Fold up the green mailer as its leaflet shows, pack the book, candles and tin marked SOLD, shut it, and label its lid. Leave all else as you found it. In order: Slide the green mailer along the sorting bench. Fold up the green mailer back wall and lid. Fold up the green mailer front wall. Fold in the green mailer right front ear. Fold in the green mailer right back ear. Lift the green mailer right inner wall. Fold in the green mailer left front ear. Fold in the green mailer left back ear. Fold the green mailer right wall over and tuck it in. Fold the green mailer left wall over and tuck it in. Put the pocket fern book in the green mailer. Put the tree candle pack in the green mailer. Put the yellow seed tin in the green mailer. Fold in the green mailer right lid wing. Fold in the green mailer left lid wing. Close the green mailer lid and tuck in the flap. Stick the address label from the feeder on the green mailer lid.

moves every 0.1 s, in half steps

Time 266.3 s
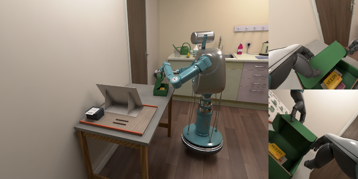C521 R591658732438579502422439510046t515514625i521573625m504576625e688640784 L564646697513592536585509448041t516480625i521423625m504425625e588629598

R506498536481480474500t501523496i499487497m500491498 L548540488517524523500t499500500
R506498536481480474500t500502500i500508501m500502500 L543544488518522525500i500504500m500501500
R506500536480480475500t499494501 L541548487520516525500t497499499
R507500535479480473500i501511502 L534544486521508527500i500505501
R507500535480480472500 L529542487524504528500
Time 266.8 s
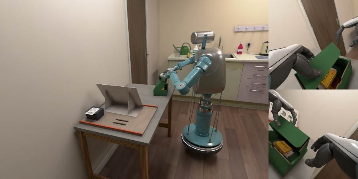C521 R593658740461589478408461502042t515519624i521576625m504576625e691620797 L574656695498586551571537440043t517483625i521424625m504426625e601639584

R506500536480480472500 L525542487524502528500i500502500
R505500534481480474500 L521542489521500527500t498493499i500503499m500501500
R505500531481482476500 L517540489520500525500t499493499
R504500529482482475500 L516536491516500521500
R506502528482482475500 L516532491510498519500t500494499m500503499
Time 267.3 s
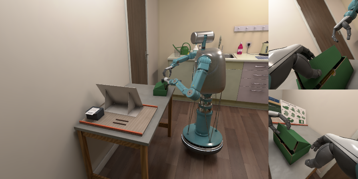C521 R596658748488590459402482490044t515518624i521576625m504576625e690607801 L579665693480572566559563449042t516482624i521424626m504424625e622651578

R504500520486484483500 L517524493498494513500
R504498507491492491500 L523514497481488503500
L527506499473486496500
R501502497 L524508498470488491500t499498500
L520514499472492486500
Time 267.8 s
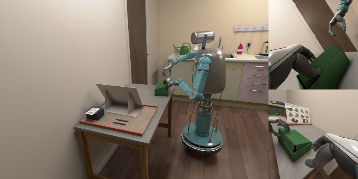C521 R597657751498588452402490484044t515518624i521576625m504576625e688606801 L584668692473579555561559447037t516478624i521425625m504425625e627656582

L512522498474496482500t499500500i500501500m500501500e467494520
L508526498481500481500t499504500i500499500m500500501
L504528498487500484500i500499500
L504526498493500490500
L502522499495500496500
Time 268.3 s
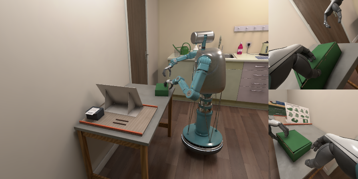C521 R597657751498588452402490484044t515518624i521576625m504576625e688606801 L587675691484591539570539440041t515481624i521426625m504424626e622655585

L500516500m501503499
hold
hold
Lm500504499
Lm500504500
L504498498
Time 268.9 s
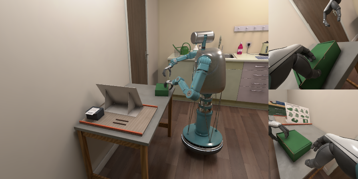C521 R597657750498588452402490484044t515518624i521576625m504576625e688606801 L587676690484591538570538439041t515481624i521426625m505424625e622655585

L505486497m500505500
L497472490
L480458479m499500500
L467456468m499498500
L460456464m500497500
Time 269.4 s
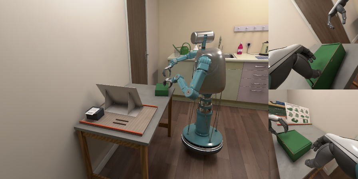C521 R597657750498588452402490484044t515518624i521576625m504576625e688606801 L583668685485591538570537439039t515481624i521426625m504427625e618651582

L467466472
L481480485
L492492493
hold
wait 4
L502500499
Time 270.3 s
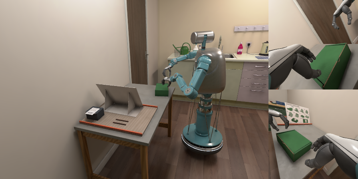C521 R597657750498588452402490484044t515518624i521576625m504576625e688606801 L579664682485591538570537439040t515481624i521426625m504426625e615647578

hold
L502500499
hold
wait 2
B500503500
B501508501
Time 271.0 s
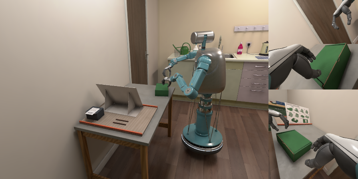C521 R597657750498588452402490484044t515517624i521576625m504576625e688606800 L580664682485591538570537439040t515481624i521426625m504426625e615647577

B501513502
B501518502
B502524502
B502529503
B502533504
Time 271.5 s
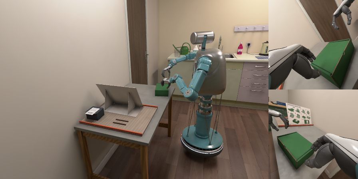C521 R591657739499588452402490484044t515518624i521576625m504576625e683606790 L575664670484591538571537440040t515481624i521426625m504426625e611647566

B503538504
B503542505
B503546505
B504550505
B504554506
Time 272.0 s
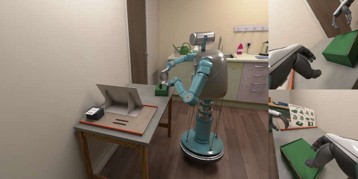C521 R581657715500588452402490482044t515517624i521576625m504576625e671606767 L566664645483591538572537441040t515481624i521426625m504426625e603647542

B504558507
B504561507
B505563507
B505565507
B505568507
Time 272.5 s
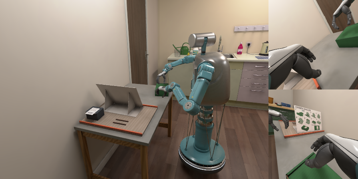C521 R566657680501588452403490479044t515518624i521576625m504576625e655606734 L553664610482591537573537443040t515481624i521426625m504426625e593647508

B505569507
B504570508
B504571508
B505572508
B505572508
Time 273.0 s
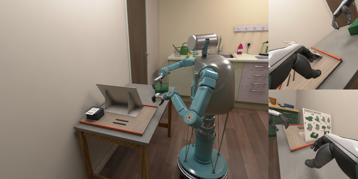C521 R551657639502588452403490476044t515518624i521576625m504576625e638606696 L540664569481591537575537445040t515481624i521426625m504426625e583647468

B505572508
B505571508
B505569508
B505568507
B505566507
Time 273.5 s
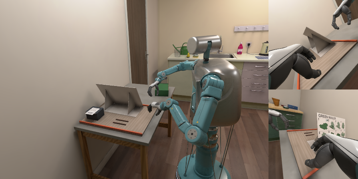C521 R536657598504588452404490473044t515518624i521576625m504576625e622606658 L527664528480591536577537448040t515481624i521426625m504426625e574647428

B504564507
B504561507
B504558506
B504555506
B504552506
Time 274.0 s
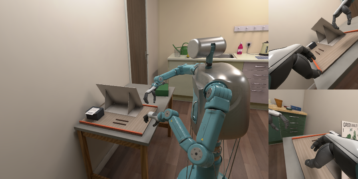C521 R525657562505588452405490471044t515518624i521576625m504576625e609606625 L518664492479591536578537450040t515481624i521426625m504426625e568647394

B504548505
B503543505
B503539505
B502535504
B502530503
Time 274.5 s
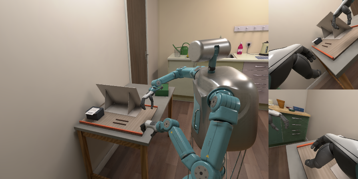C521 R518657537506588452405490469044t515518624i521576625m504576625e601606602 L512664467479591535579537451040t515481624i521426625m504426625e563647370

B502525502
B502519502
B501514502
B500509501
B500505501
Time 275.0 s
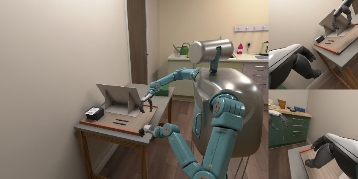C521 R515657527506588452406490468044t515518624i521576625m504576625e597606592 L510664456478591535579537452040t515481624i521426625m504426625e562647360

R501500502 B505503504
B515505511
B527509519
B539513527
B547517534
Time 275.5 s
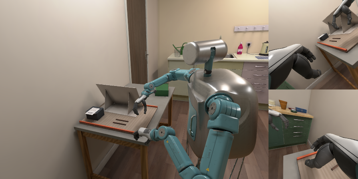C521 R500657519509588453408489463044t515517624i521576625m504576625e578606588 L499664448476591534582538456040t515481624i521426625m504426625e556647354

B553520539
B557522542
B558522543
B555521541
B551519538
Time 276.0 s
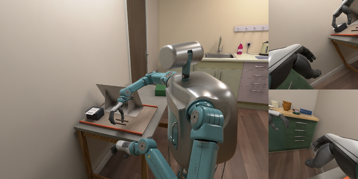C521 R463658494516588455414490450044t515518624i521576625m504576625e526606571 L472664423472591530587537469040t515481624i521426625m504426625e541647337

B544517533
B535513526
B524509518
B513505510
hold
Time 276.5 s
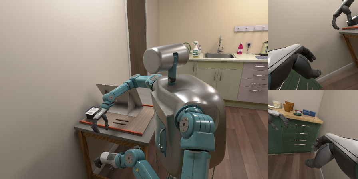C521 R438658472521588457420490441044t515517624i521576625m504576625e497606558 L455664403469591527590537478040t515481624i521426625m504426625e534647326

hold
hold
hold
hold
hold
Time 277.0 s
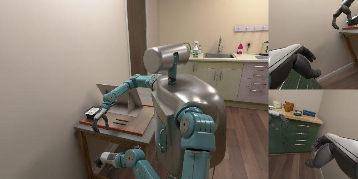C521 R439657472520588456420490441044t515517624i521576625m504576625e498606559 L455664403469591527590537478040t515481624i521426625m504426625e534647327

hold
Rt500499500i499502500m500499500
Rt500493501i498509501m500491497
Rt500482501i497517501m500475480
Rt501478500i496524499m501469459
Rt501478498i496521497m502480460
